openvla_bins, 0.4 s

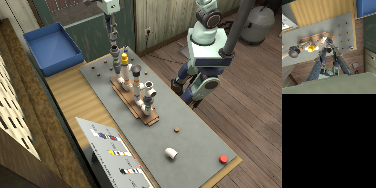R -137 -288 942, 1 61 79, -56 -65 51, 25. Base. Camera 926, -1 -61 -79

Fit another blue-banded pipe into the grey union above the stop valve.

128 137 140 127 130 127 0 128 128 128
